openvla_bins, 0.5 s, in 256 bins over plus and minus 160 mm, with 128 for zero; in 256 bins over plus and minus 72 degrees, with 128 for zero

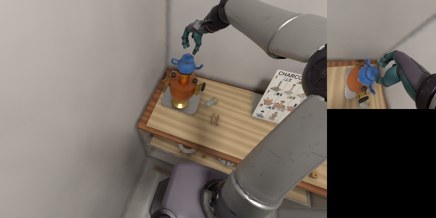R 116 -261 650, -3 50 87, -55 -73 40, 37, tips 15 21 125, 24 73 126, 6 73 125, -10 40 66, -21 39 60. Base. Camera 856, 0 -51 -86

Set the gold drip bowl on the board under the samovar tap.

211 164 116 125 131 144 202 128 123 128 128 134 128 128 133 128 128 128 128 128 128 128 128 128 128
